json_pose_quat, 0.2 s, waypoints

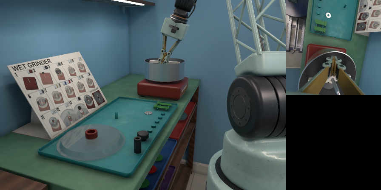R 472 -631 185, 33 1 -94, 94 2 33, 0. Base. Camera 119 536 408, 35 -88 -31, -93 -37 0
{"arm": {"position": [0.472, -0.631, 0.185], "rotation": [0.116, 0.689, 0.706, 0.119], "gripper": 0.000}, "base": [0.000, 0.000, 0.000]}

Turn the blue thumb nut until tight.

{"arm": {"position": [0.472, -0.632, 0.178], "rotation": [0.117, 0.689, 0.706, 0.118]}}
